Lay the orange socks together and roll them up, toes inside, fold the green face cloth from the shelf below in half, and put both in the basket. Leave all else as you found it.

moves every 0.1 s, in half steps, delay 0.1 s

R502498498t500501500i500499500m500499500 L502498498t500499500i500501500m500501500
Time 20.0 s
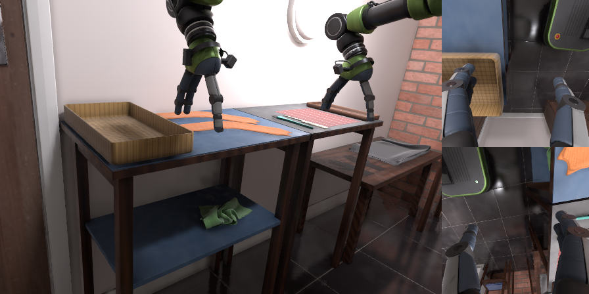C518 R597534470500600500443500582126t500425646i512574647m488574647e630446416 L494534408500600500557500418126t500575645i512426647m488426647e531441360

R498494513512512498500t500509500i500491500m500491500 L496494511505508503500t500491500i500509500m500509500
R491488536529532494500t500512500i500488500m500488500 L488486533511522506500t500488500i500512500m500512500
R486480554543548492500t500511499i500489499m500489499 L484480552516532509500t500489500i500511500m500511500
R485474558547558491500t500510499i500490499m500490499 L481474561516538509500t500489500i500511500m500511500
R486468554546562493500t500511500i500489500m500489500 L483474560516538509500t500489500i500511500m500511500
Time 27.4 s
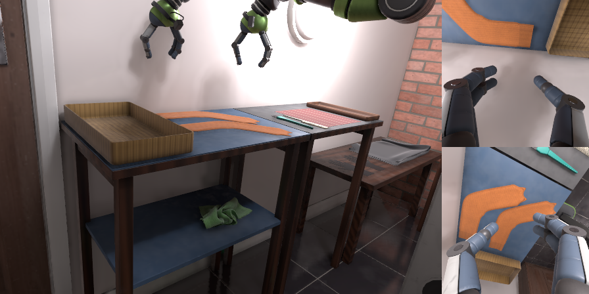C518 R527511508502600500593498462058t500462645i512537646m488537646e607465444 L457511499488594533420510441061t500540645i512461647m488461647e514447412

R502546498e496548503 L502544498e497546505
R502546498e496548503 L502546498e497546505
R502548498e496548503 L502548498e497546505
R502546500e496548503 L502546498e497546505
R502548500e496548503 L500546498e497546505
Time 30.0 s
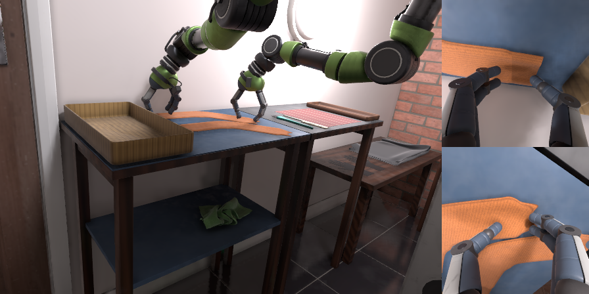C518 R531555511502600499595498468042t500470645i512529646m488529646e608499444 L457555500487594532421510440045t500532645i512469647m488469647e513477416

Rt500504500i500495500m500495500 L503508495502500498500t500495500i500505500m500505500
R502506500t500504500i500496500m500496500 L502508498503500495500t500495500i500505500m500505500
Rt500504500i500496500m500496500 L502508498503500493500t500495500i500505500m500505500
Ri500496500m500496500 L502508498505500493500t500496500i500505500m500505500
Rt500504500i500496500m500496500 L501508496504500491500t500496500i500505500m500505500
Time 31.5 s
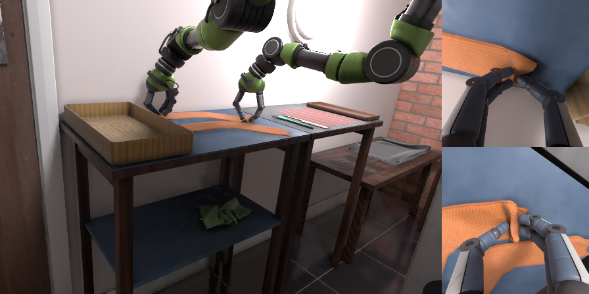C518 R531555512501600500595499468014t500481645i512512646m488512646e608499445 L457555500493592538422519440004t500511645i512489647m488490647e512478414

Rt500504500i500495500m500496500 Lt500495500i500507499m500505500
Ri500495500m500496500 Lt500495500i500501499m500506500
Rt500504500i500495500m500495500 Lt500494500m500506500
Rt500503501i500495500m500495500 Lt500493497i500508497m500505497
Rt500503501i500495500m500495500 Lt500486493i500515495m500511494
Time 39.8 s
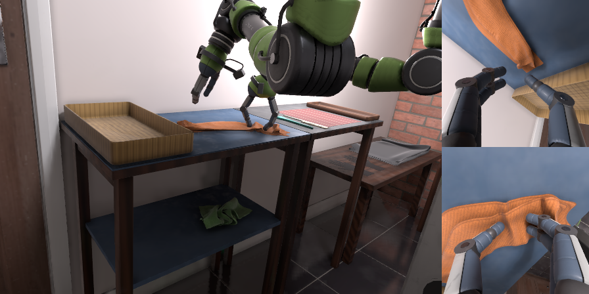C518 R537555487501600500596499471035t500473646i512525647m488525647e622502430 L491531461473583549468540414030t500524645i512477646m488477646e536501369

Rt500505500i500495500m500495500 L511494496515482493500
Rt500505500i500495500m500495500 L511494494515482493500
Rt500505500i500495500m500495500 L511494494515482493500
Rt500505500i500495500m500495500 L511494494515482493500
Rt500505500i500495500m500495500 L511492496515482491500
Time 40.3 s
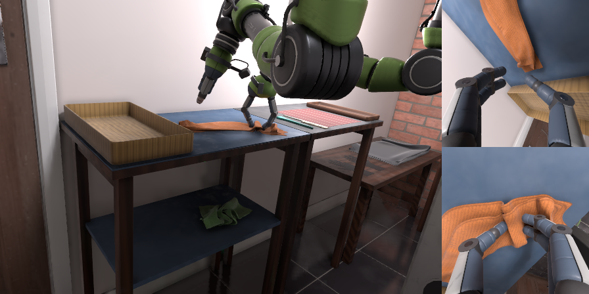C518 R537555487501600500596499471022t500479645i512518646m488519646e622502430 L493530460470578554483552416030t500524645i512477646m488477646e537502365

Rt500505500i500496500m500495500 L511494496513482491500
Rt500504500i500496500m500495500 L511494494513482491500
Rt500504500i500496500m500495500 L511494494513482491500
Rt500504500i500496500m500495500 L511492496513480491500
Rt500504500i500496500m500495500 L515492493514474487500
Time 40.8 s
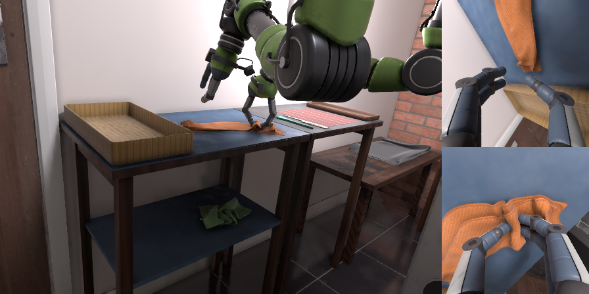C518 R537555487501600500596499471010t500485645i512513646m488513646e622502430 L496529459467575558498561421030t500524645i512477646m488477646e538502362

Rt500504500i500496500m500495500 L519492492517468484500
Rt500499500i500496500m500495500 L522492490519466480500
Rt500499500i500495500m500495500 L522494490516464479500
Ri500495500m500494500 L524494487514464479500
Ri500495500m500494500 L524498487512466479500
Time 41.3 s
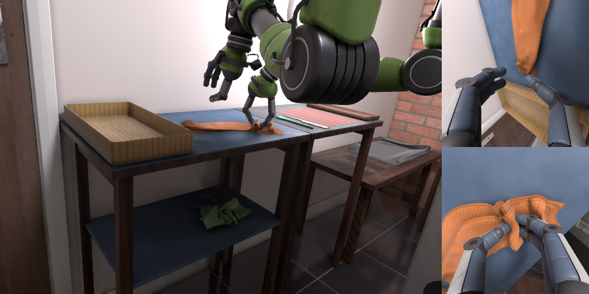C518 R537555487501600500596499471005t500486645i512508647m488508647e622502430 L500527457462572558526568432030t500524645i512477646m488477646e539502358

Ri500495500m500499500 L517500491508476486500
Ri500494500 L507498495
Ri500499499m500498499 L502498498502498498500
Rt500509497i500493497m500491497
Rt500516493i500488494m500485494 L500500500
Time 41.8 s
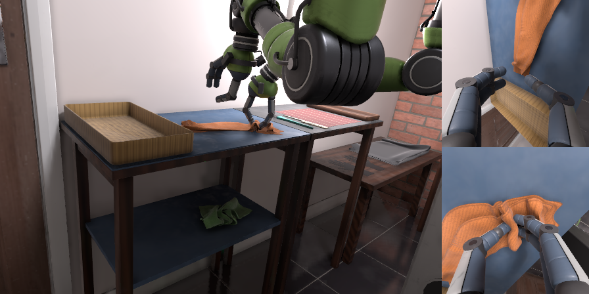C518 R537555487501600500596499471004t500485646i512505647m488507647e622502430 L502527455460573556540569440030t500524645i512477646m488477646e540502356

Rt500521489i500483491m500482491
hold
Rt500520490
R500496500i500485492 L504500497502496498500
R488466502501500506500 L513500491506486491500
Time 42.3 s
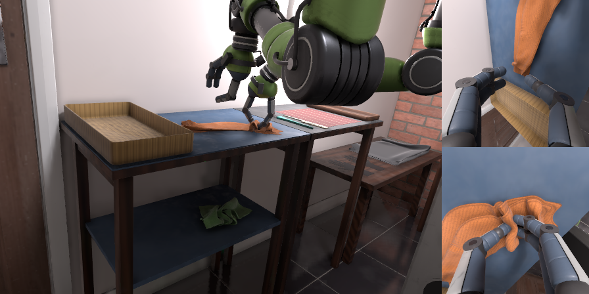C518 R537555487501600500596499471001t500486644i512504646m488504646e622502430 L502527456460573556540569440030t500524645i512477646m488477646e540502356

R475434507503500514500 L522502488511476486500
R461410510506500521500 L527504483519470482500
R453408511510500529500 L531506480523468481500
R444414515512500539500 L530510478527468483500
R442426515513500548500 L532512477527468483500
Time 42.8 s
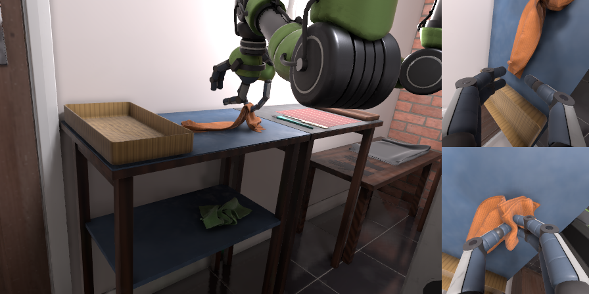C518 R530540489487599504595513472000t500486644i512504646m488504646e621502430 L507528453458571557559569458030t500524645i512477646m488477646e541502350

R450446514514500550500 L532514477529470482500
R467476508515500546500 L534516477529470482500
R500514500511500535500 L534518475531472482500
R527548493506500521500 L536520475531472482500
R542562488504500511500 L534522475531474482500
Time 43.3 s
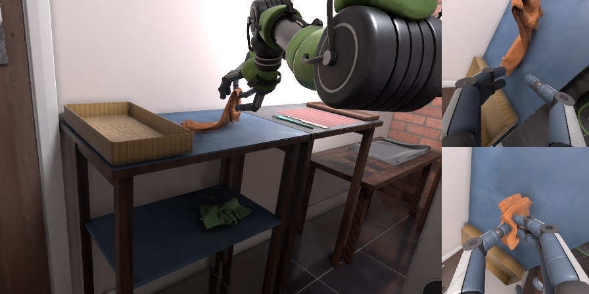C518 R521533491456589513585546475000t500486645i512503646m488503646e626502427 L514532448453564561575566489030t500524645i512477646m488477646e544499334

R544564485503500507500 L534522475531474482500
R544558485 L532522475533474481500
R544554487 L532522477533474479500
R542550488 L532522477533476479500
R539546488 L529520480529480482500
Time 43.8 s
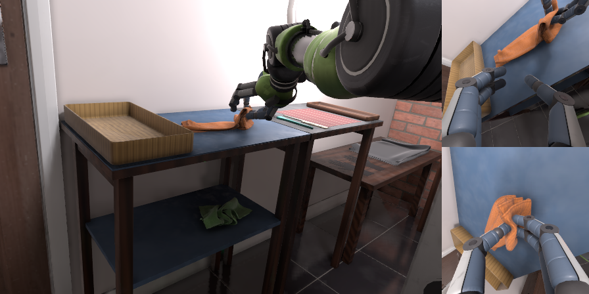C518 R531547489452587514583550475000t500486645i512503646m488503646e635501419 L521536443448556565583552521030t500524645i512477646m488477646e543493318

R525528491 L520512488520488488500
hold
hold
hold
R500500500
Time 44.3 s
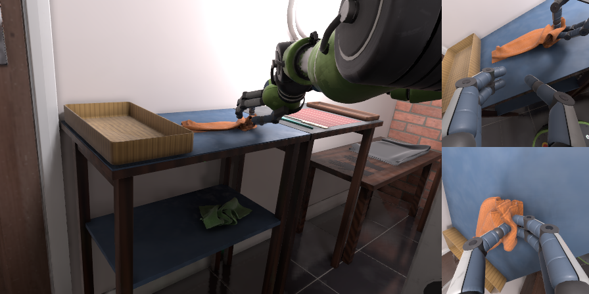C518 R535552487452587514583550475000t500486645i512503646m488503646e638500415 L524539441447552567584543532030t500524645i512477646m488477646e540490312

hold
R498494500499500496500t500519491i500487493m500486493 L504502497502498500500
R494476499494498481500t500506496i500501498m500501498 L511508492511492494500
R488456502489498463500t500486501i500523502m500523502 L516514489518486488500
R485450505485500452500t500474501i500534501m500534501 L520518486526482485500
R483458507483502446500t500472502i500532501m500532501 L521522484528482484500
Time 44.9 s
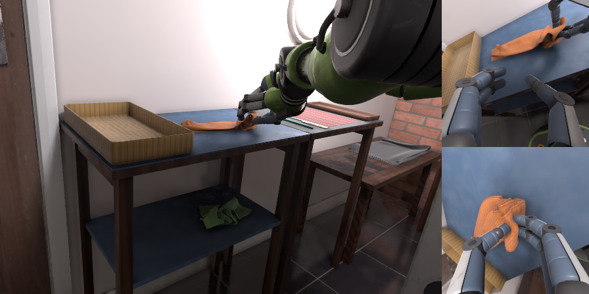C518 R534547487465593510590537475017t500481644i512515647m488514647e632501421 L526540440446550568584537540030t500524645i512477646m488477646e536489310

R483470507485504446500t500484500i500518499m500519499 L521522484528484484500
R485478507487502452500 L522518488526486485500
R487484505488502460500i500502500m500502500 L520516490522488486500
R489488504489500463500 L520514490520490488500
R492490502492500471500 L515510491515492491500
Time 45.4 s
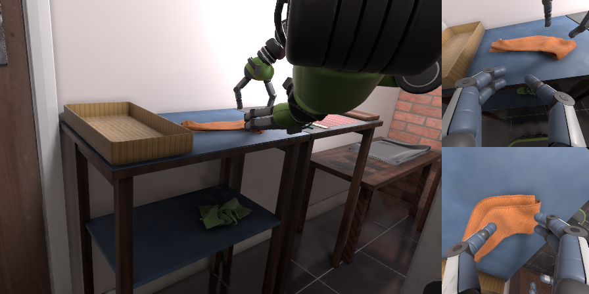C518 R531542489498600500596502471063t500459645i512539646m488539646e618502433 L530544437443543570582520554030t500524645i512477646m488477646e527488310

R496492501t500501500 L509504496
hold
L504498499502498500500
hold
hold
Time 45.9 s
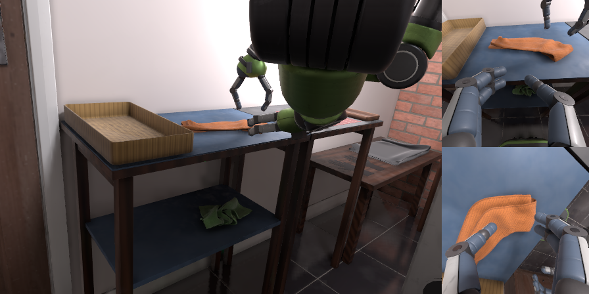C518 R530541489511599497595488472062t500460645i512540647m488539647e611500438 L532545436442541571580513558030t500524645i512477646m488477646e522488312

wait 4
R502498500
hold
R502496500
hold
hold
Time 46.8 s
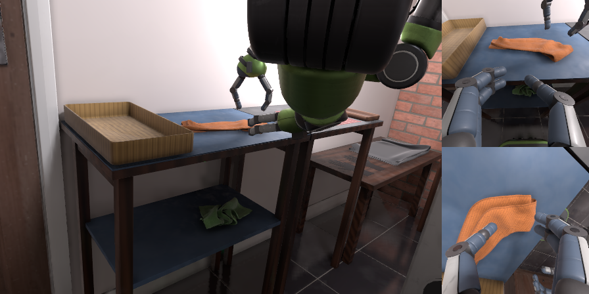C518 R530541489511599497595488472062t500460645i512540647m488539647e611500438 L532545436442541570580513559030t500524645i512477646m488477646e522488312

hold
R501530496500504500500t500504500i500496500m500496500
R498560492500510500500t500505500i500495500m500495500
R498574490500512500500t500505500i500495500m500495500
R497562493500510500500t500505500i500495500m500495500
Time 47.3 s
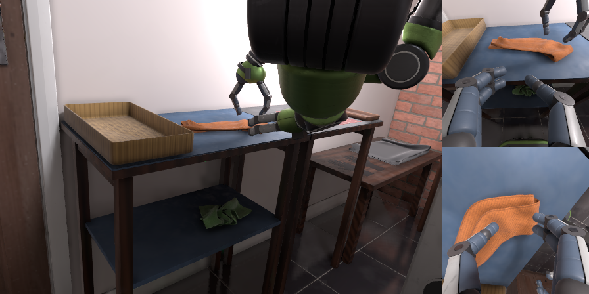C518 R530547488511599496594488468055t500464645i512536647m488536647e611501437 L532545436442541570580513559030t500524645i512477646m488477646e522488312

R499544496500508500500t500505500i500495500m500495500
R501526496t500505500i500495500m500495500
R502514498t500505500i500495500m500495500
Rt500504501i500494500m500494500
R506508497t500504501i500494500m500494500
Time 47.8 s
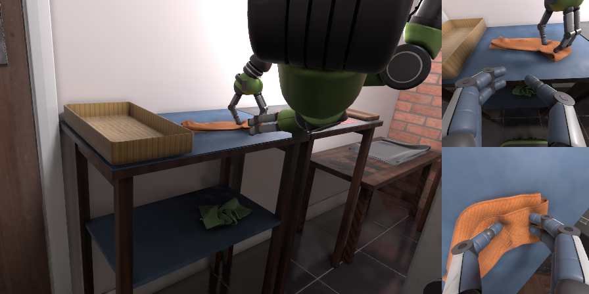C518 R529554488510599496593489464042t500470645i512530647m488529647e612501436 L532545436442541570580513559030t500524645i512477646m488477646e522488312

Rt500504501i500494500m500494500
Rt500505500i500494500m500494500
Rt500505500i500494500m500494500 L502498500
Rt500505500i500494500m500494500
Rt500505500i500494499m500494499
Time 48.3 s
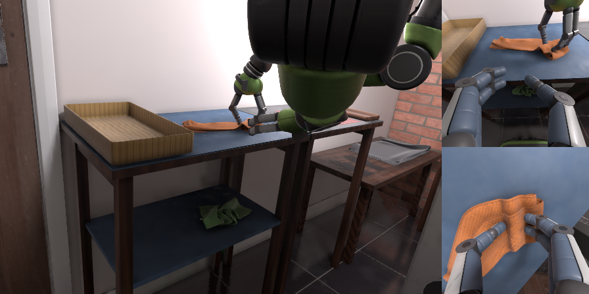C518 R529554488510599496593489464028t500476645i512522647m488521647e612501436 L532545436442541570580513559030t500524645i512477646m488477646e522488312

Rt500504500i500494499m500494499
Rt500504501i500494500m500494500
Rt500504500i500495500 L502500500
Rt500504500i500495500m500495500
Rt500505500i500494499m500494499
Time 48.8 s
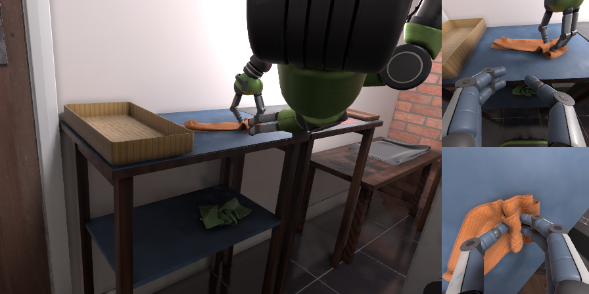C518 R529554488510599496593489464016t500482645i512516647m488515647e612501436 L532545436442541570580513559030t500524645i512477646m488477646e522488312

Ri500494499m500494499
Rt500499500i500494499m500494499
Ri500494500m500494500
Ri500494500m500494500
Ri500493499m500493499
Ri500492499m500492499
Ri500497499m500492499
Rt500505499i500494498m500494498
